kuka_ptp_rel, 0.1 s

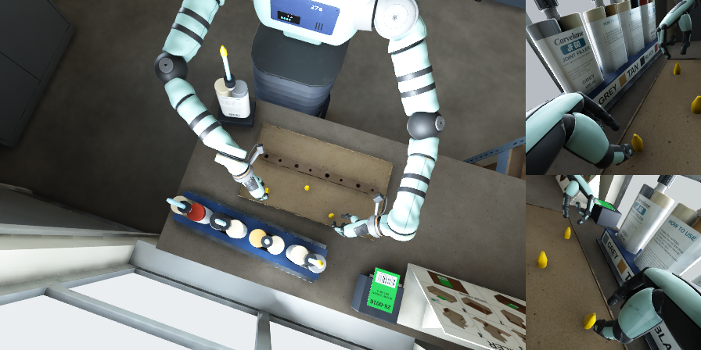R joints 78 31 -76 74 90 -45 38, 567 40 65, -18 23 -96, 79 62 0, 14, tips 13 21 104, 13 58 105, 5 36 62. L joints 50 49 -27 55 125 -84 -7, 586 300 61, -28 -40 -88, -82 57 0, 13, tips 13 -21 104, 13 -58 105, 5 -36 62. Torso joints 229. Base. Camera 721 90 1061, -20 -7 -98, -31 95 0

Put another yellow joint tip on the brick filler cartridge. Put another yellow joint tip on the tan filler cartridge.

R: GRIP(14.1)
L: PTP_REL {A1 -0.04, A2 0.04, A3 0.00, A4 0.14, A5 0.00, A6 0.02, A7 0.09}
L: GRIP(13.4)
